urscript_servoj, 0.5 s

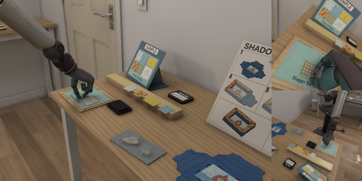R joints -61 46 -21 97 0 9 37, 475 381 20, -10 6 -99, 97 24 -8, 3, tips 15 31 124, 17 54 122, 6 44 68, -10 41 59, -22 40 54. Torso joints 662. Base. Camera 421 -691 533, 22 88 -43, 97 -26 -2
servoj([-1.0563, 0.8067, -0.3684, 1.6973, -0.0009, 0.1602, 0.6502])
rq_move(247)
set_thumb([0.015, 0.031, 0.124])
set_index([0.017, 0.054, 0.122])
set_middle([0.006, 0.044, 0.068])
set_ring([-0.010, 0.041, 0.059])
set_little([-0.022, 0.040, 0.054])
set_torso([0.662])
set_base([0.000, 0.000, 0.0000])

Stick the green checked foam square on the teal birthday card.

servoj([-1.2402, 0.8463, -0.5212, 1.6506, -0.0411, 0.3697, 0.7112])
rq_move(255)
set_thumb([0.017, 0.048, 0.118])
set_index([0.018, 0.052, 0.120])
set_middle([0.006, 0.044, 0.070])
set_ring([-0.010, 0.041, 0.062])
set_little([-0.021, 0.039, 0.056])
set_base([0.000, 0.000, 0.0001])
